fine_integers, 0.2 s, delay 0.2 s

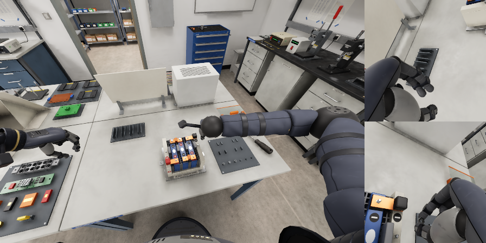R 499 -123 156, 0 0 -100, 98 -21 0, 0, tips 15 36 124, 16 56 125, 6 45 63, -10 42 56, -22 42 51. L 393 401 242, -1 0 -100, -82 57 1, 19, tips 15 -30 124, 24 -64 125, 7 -64 125, -10 -40 66, -22 -39 60. Base. Camera 130 -3 675, 67 -4 -74, -5 -100 0
49911,-12325,15577,24473,19689,-97,0,1527,3576,12399,1629,5572,12547,644,4453,6349,-969,4190,5616,-2182,4176,5094,39258,40062,24215,14467,-27820,-46,1891,1514,-2976,12411,2371,-6368,12548,666,-6365,12499,-1025,-4016,6575,-2165,-3865,5981,0,0,0

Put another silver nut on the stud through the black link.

51174,-8557,16146,24295,20001,-46,0,1685,4701,12042,1780,4454,12168,644,4540,6270,-1071,4283,5541,-2152,4177,5078,39230,40002,24264,14466,-27820,-36,1922,1529,-2980,12412,2382,-6374,12490,659,-6287,12503,-1031,-4013,6564,-2138,-3859,5986,14,-1,1
